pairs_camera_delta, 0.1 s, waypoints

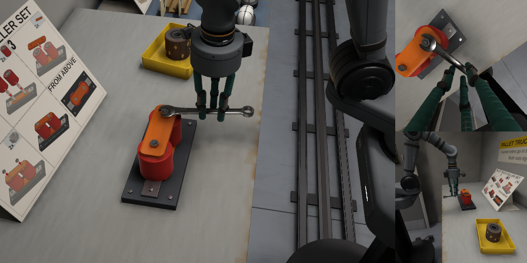R 33 -46 909, -2 66 75, 14 -74 65, 31. Base. Camera 757, 1 -68 -73

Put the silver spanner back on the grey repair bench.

position x=+0 y=+7 z=-7 rotation rx=-2.5 ry=-1.9 rz=-2.7 grip=-17 | base forward=+0 left=+0 turn_left=+0.0
